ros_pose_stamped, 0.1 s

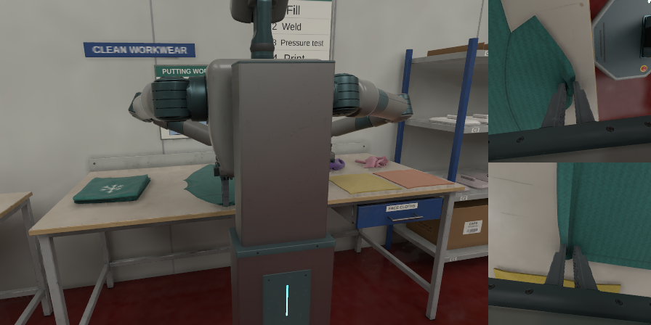R 563 -439 814, 0 0 -100, 100 3 0, 14. L 420 69 815, 1 0 -100, -100 -2 -1, 15. Base. Camera -761 202 1285, 95 -17 -24, -18 -98 -2
right_pose: {position: {x: 0.5632, y: -0.4388, z: 0.8144}, orientation: {x: 0.698, y: 0.716, z: -0.001, w: 0.001}}
right_gripper: {position: 0.0144}
left_pose: {position: {x: 0.4195, y: 0.0691, z: 0.8145}, orientation: {x: -0.714, y: 0.700, z: -0.002, w: 0.002}}
left_gripper: {position: 0.0150}
base: {forward: 0.0000, left: 0.0000, turn_left: 0.000}

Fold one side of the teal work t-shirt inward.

right_pose: {position: {x: 0.5671, y: -0.4396, z: 0.8110}, orientation: {x: 0.698, y: 0.716, z: -0.001, w: 0.000}}
right_gripper: {position: 0.0094}
left_pose: {position: {x: 0.4245, y: 0.0693, z: 0.8118}, orientation: {x: -0.714, y: 0.700, z: -0.001, w: 0.002}}
left_gripper: {position: 0.0100}
